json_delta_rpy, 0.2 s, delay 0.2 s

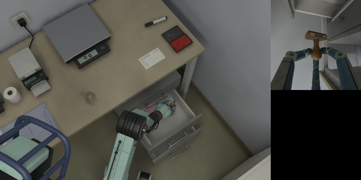R 565 -198 669, 74 -44 -52, 66 61 43, 25, tips 0 -19 146, 20 11 146, -16 10 146. Camera -7 -185 2211, 37 13 -92, 20 -98 -6

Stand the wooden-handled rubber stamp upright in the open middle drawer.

{"arm": {"position": {"x": 2.8, "y": -0.8, "z": -47.0}, "rotation": {"roll": 0.0, "pitch": 0.0, "yaw": -2.3}, "grip": 0.07}}
